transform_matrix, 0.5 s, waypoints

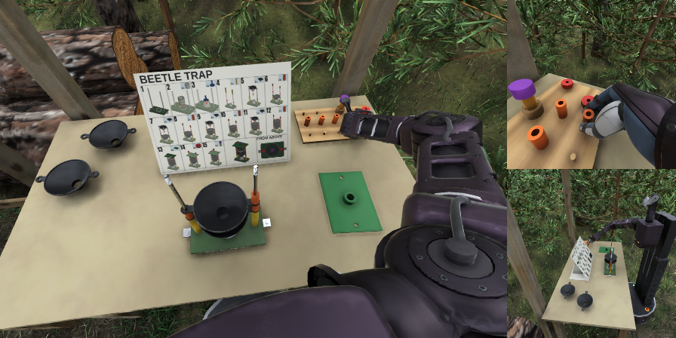R 506 -570 32, 54 -14 -83, -26 -96 0, 12, tips 13 24 105, 21 48 106, 5 51 106, -8 34 56, -18 33 50. Base. Camera 116 -30 636, 51 -20 -84, -37 -93 0
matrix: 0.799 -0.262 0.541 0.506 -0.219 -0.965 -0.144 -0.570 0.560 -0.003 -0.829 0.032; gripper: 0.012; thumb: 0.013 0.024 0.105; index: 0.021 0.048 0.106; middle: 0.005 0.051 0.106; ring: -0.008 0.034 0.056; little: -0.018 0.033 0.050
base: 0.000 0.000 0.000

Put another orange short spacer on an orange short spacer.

matrix: 0.801 -0.254 0.541 0.506 -0.213 -0.967 -0.139 -0.567 0.559 -0.004 -0.829 0.060; gripper: 0.000; thumb: 0.014 0.038 0.101; index: 0.019 0.039 0.103; middle: 0.005 0.045 0.103; ring: -0.008 0.034 0.053; little: -0.018 0.033 0.048
